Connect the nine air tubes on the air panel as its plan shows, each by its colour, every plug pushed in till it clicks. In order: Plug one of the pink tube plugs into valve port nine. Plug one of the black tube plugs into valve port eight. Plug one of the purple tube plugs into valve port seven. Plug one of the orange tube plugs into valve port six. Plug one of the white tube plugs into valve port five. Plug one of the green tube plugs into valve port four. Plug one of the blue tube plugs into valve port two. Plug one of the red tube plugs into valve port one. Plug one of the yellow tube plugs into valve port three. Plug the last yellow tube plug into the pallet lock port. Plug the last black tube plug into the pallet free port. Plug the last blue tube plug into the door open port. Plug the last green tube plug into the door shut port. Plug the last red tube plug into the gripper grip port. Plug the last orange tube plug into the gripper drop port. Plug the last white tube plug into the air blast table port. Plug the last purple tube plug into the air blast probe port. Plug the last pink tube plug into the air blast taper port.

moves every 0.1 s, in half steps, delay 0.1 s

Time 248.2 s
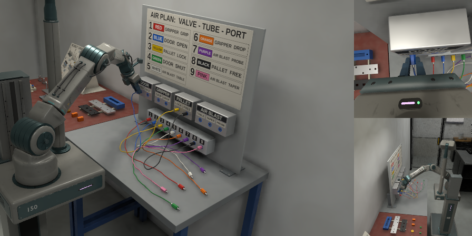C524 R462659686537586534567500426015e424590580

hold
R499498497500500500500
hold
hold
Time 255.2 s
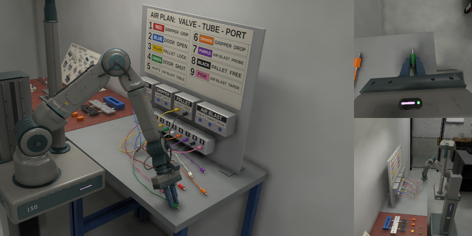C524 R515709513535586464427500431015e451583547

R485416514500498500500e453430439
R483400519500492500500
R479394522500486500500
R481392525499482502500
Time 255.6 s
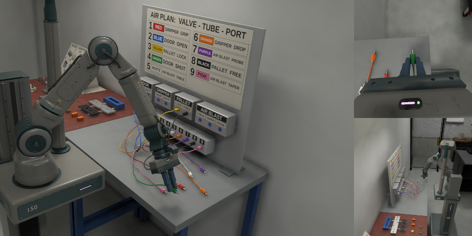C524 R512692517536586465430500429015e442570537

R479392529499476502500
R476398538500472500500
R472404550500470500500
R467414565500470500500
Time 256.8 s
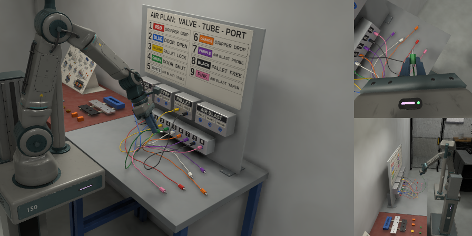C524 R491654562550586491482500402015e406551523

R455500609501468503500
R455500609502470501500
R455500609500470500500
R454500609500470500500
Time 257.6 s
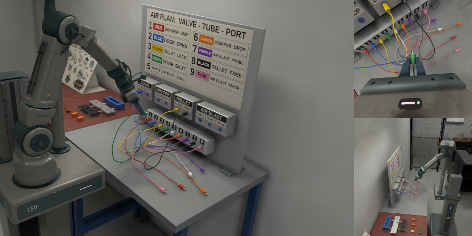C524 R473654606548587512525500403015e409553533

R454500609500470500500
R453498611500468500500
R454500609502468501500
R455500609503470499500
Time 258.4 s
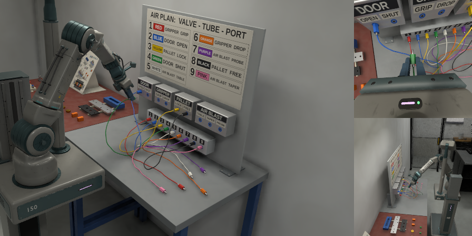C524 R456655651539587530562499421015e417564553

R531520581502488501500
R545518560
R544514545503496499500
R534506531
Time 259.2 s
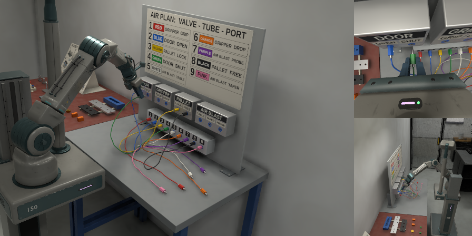C524 R466659670537587534568500426015e427579568

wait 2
R502498501
R505498504
R506498506
R507498509
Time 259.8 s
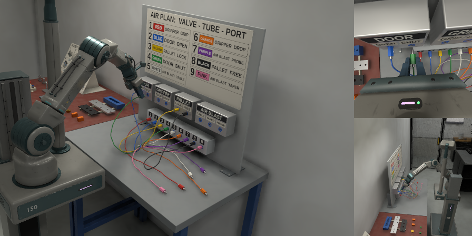C524 R467659670537586534568500426015e427579568

R507498509
R508500507
R508500507
R508500507
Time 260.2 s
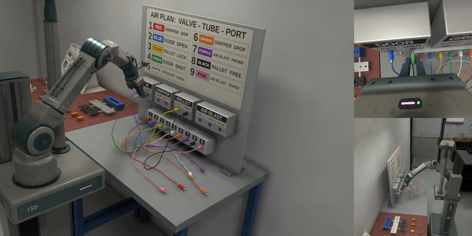C524 R469659672537587534568500426015e428581570

R507498509
R507500509
R509500510500500500500
R511500510
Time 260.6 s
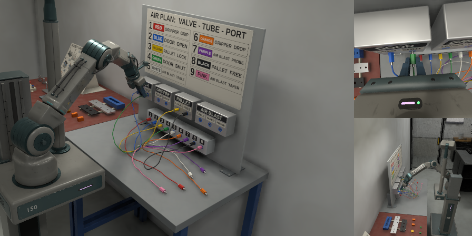C524 R470659673537587534567500426015e429583571

R511500510
R512500513
R516500516
R517502517
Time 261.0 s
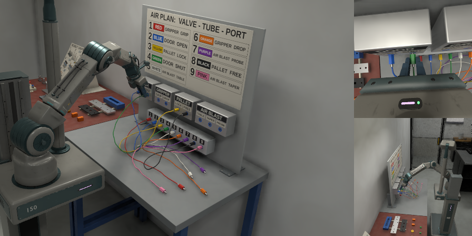C524 R471659674536587532567500426015e430585572

R516502516
hold
hold
R504502506
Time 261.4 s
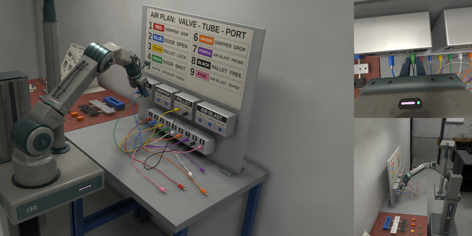C524 R471659674536588532567499426015e430586573

R498502499
R497502497
hold
hold
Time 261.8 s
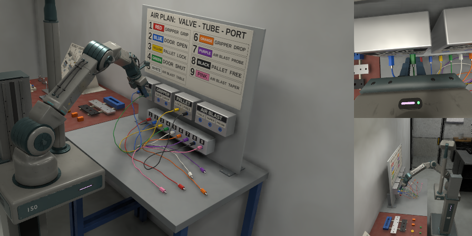C524 R471659674537586534568500426015e430584572

R500498500500500500500
hold
hold
hold
R498500499500500500511
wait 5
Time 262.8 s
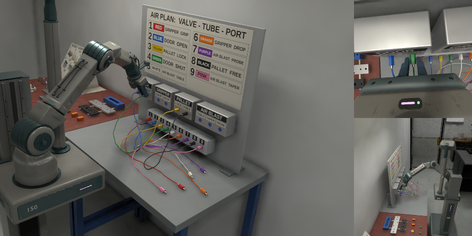C524 R471659674537587534568500426026e430584572

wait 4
R503500499
hold
hold
hold
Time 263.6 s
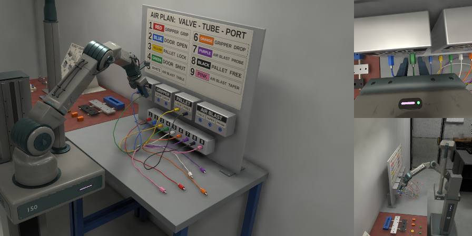C524 R471659674537587534568500426026e430584572

R489486490
R480472478500502500500
R475454455500504500500
R481450432500508500500
R506464409500514500500
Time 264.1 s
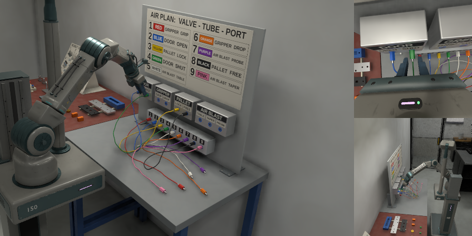C524 R468654670537586534567500426026e427579568

R528484395499522502500
R546502391497532501500
R553510391498538499500
R555512392500540500500
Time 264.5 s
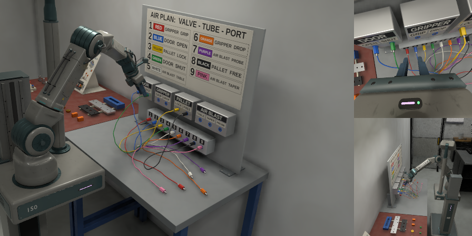C524 R472650651542587528555500417026e423567555

R555512392500540500500
R555512392500540500500
R554512394498540499500
R552510393500540500500
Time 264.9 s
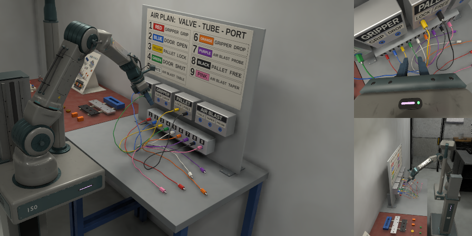C524 R483652629548586515530500405026e421562548

R553512391499542502500
R553512391500542500500
R553512391498540499500
R552512393498540499500
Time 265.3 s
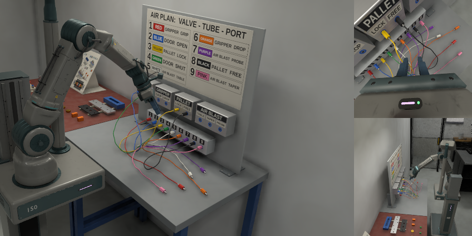C524 R493655607550587501502500400026e420560543

R550512393500540500500
R550516393500540500500
R550522394500540500500
R548532398500540500500
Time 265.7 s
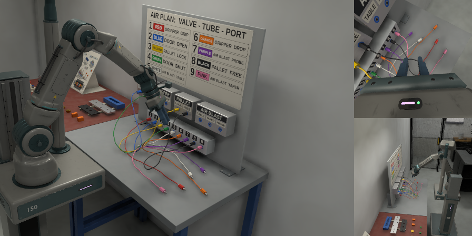C524 R504657585548587487475500403026e422559539

R545544401500540500500
R540558408498540499500
R538570416498540499500
R532582426500538500500
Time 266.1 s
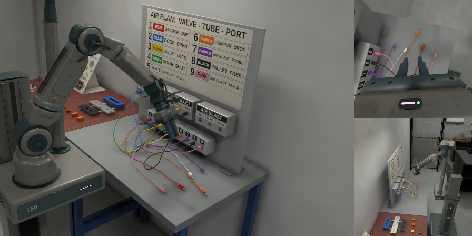C524 R513666565543587474449500414026e429563539

R529590436500536500500
R523594447500530500500
R519594458500522500500
R514584467500512500500
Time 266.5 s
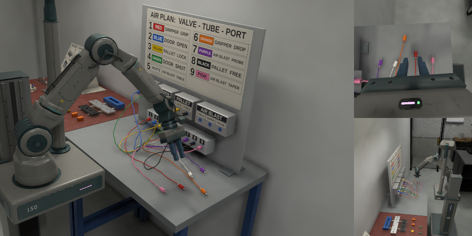C524 R519684552535587464429499430026e440572544

R511568474501506498500
R508548482
R504534489
R502518494
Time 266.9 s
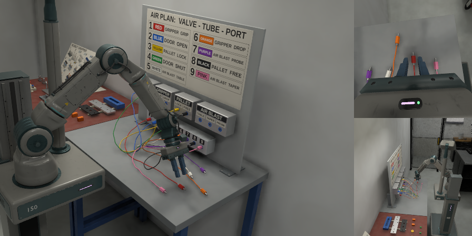C524 R521698546533586462425500434026e448580548

hold
hold
hold
hold
R500510500
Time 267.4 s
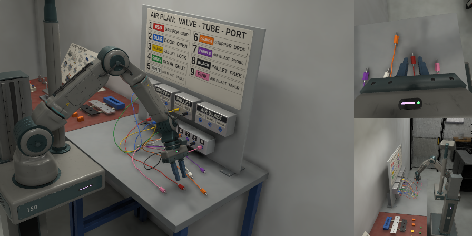C524 R521701545533586462425500434026e449581548

R499522502
R499534502499502502500
R501538503
R500534500
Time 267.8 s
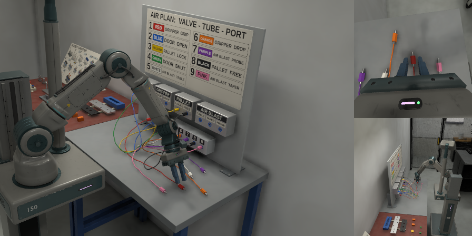C524 R521706546532587462424499435026e450584550

R500526500
R500516500
R500510500
R500506500
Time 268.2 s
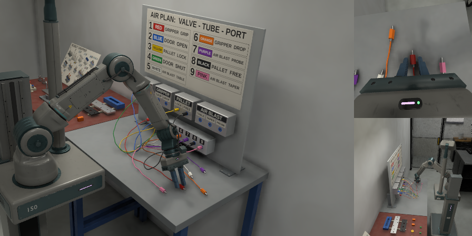C524 R522711546532587462424499435026e452588552

R500506500
hold
hold
hold
R500504500500500500475
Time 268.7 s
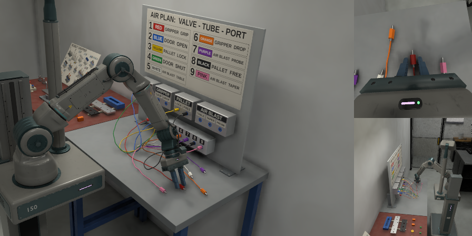C524 R522711546532587462424500435026e452588553

hold
R498502499
hold
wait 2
R495484502
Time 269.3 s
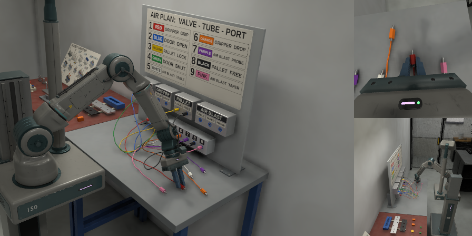C524 R522711546533586462424500435015e452589553

R492464506e488472481
R487432512500498500500
R484412516500494500500
R482396521499484502500
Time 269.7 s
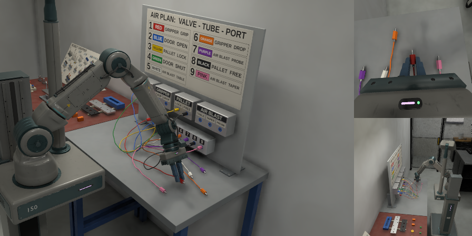C524 R520702548533587462425500434015e450584550

R481390523499476502500
R481390523500468500500
R481394529500464500500
R476400538500460500500
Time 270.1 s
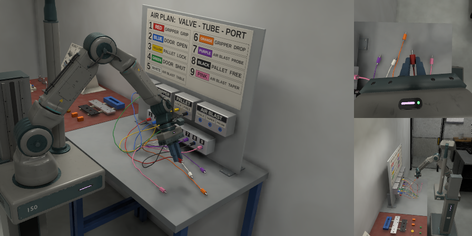C524 R516680553539587469438500421015e438569542

R470408549499460502500
R464418561500460500500
R458430572500460500500
R452446583500460500500
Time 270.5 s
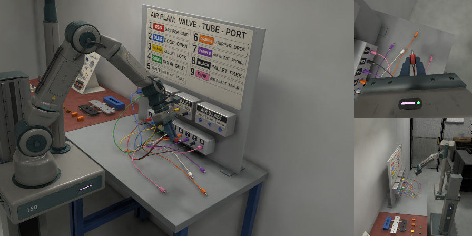C524 R510662563546587481462500407015e426559534

R449458590499460502500
R447474596501460503500
R447486598502460501500
R444496599500460500500
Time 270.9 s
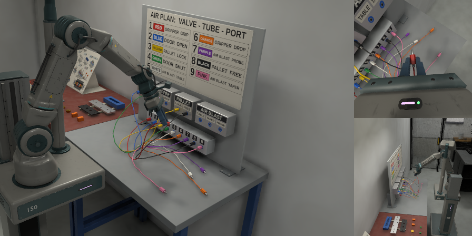C524 R500654582549587495490500401015e418556532

R444498601500458500500
R444500601500458500500
R442500599502460501500
R442500599502460501500
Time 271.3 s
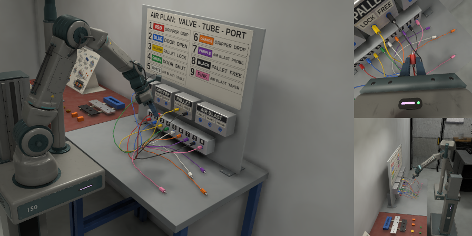C524 R489654602549587509519499402015e416556535

R442500600500460500500
R444502601500460500500
R445502602500460500500
R454504607502460501500
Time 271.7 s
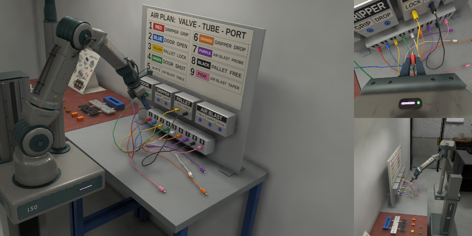C524 R477654623544587522545499411015e417558540

R466508609502462501500
R495516600502470501500
R522522584500478500500
R540520563500488500500
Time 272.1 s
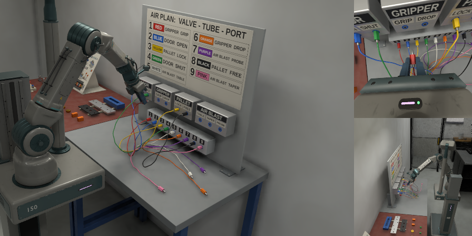C524 R473656644538587532565500424015e424564549

R545514547
R535506533
R524502521
R511500510
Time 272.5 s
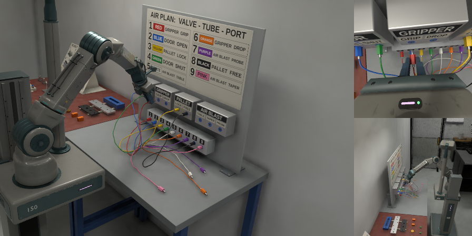C524 R481659653536587533567500426015e432573556

hold
R500500500
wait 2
R502500501
R505498504502498501500
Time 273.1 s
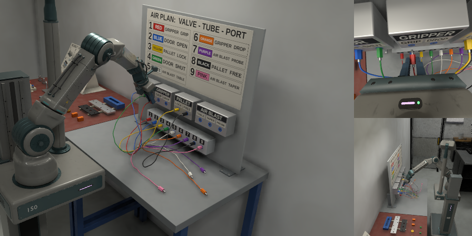C524 R482659654537587533567500426015e433574557

R506498506
R508498507
R508498507501500498500
R508498507
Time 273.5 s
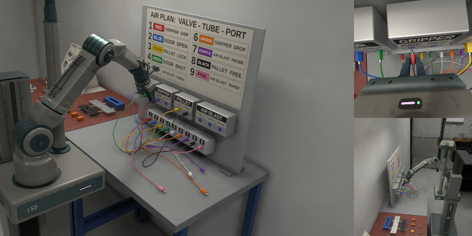C524 R484659655536587534568501426015e434575557

R506500506
R506500506
R507500509
R509500510
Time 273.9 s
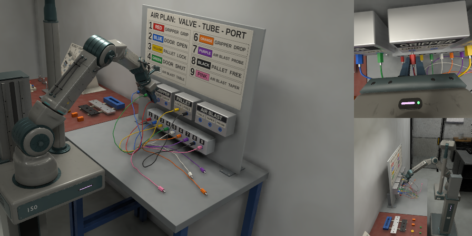C524 R485659656537586534568500426015e434576558

R509500510
R511500510
R511500510
R512500513
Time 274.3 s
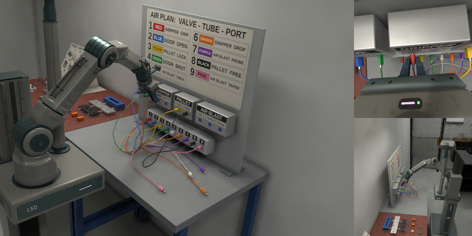C524 R486659657537587534568500426015e435578560

R516500514
R517500517
R512500513
hold
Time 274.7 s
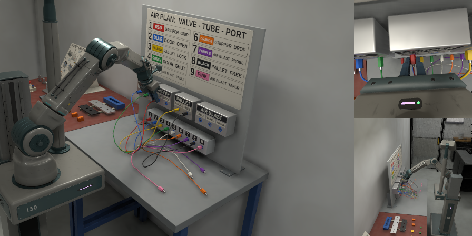C524 R487659658536587533567500426015e436579561

hold
R507500505
R501500498
R499500497
hold
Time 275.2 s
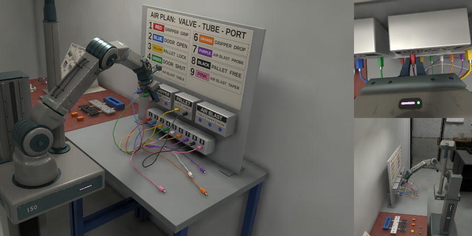C524 R487659658536587534568500426015e436578560

hold
R499500497500500500511
hold
hold
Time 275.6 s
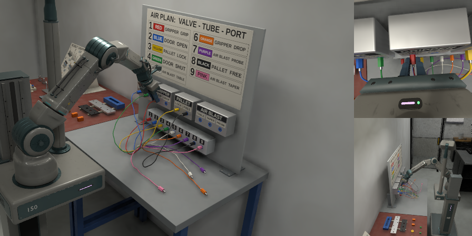C524 R487659658537586534568500426019e435578560

hold
hold
hold
R491486490
R482470479
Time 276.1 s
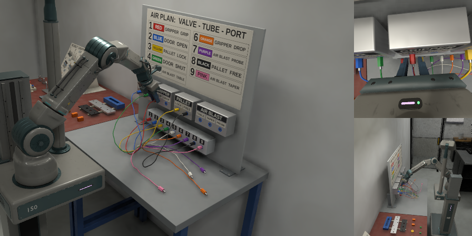C524 R487659658537586534568500426026e435578560

R480454455500504500500
R487450434500508500500
R511466413500518500500
R537486401499526502500
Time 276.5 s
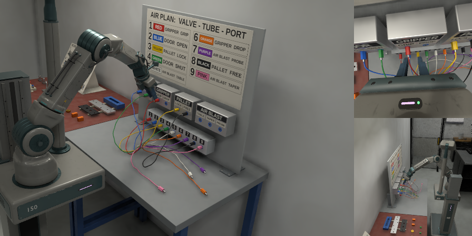C524 R484650648538586533565500424026e431570553

R553504402499534502500
R558508408499538502500
R556510412498540499500
R556510412498542499500
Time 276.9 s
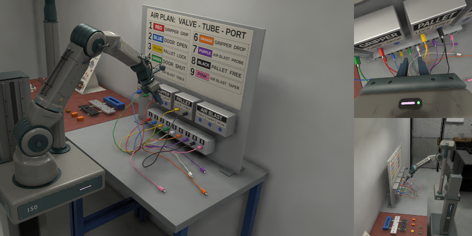C524 R494650628544587523545501411026e428564545

R556512412500542500500
R556512413500540500500
R554512411500540500500
R554510411500540500500
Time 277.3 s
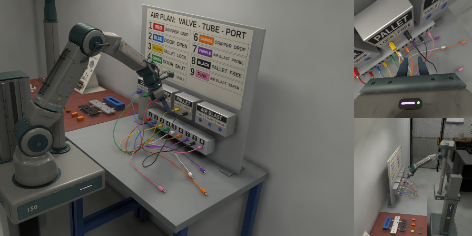C524 R505653611549587510518501402026e427563542

R554510411500540500500e517504489
R554510413498540499500e520506490
R554510413498540499500
R554512413500540500500
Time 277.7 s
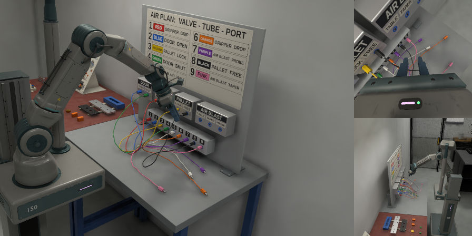C524 R516655593550587495490500400026e430563540

R552514412500540500500
R552514412500540500500
R551518414500540500500
R549528415500540500500
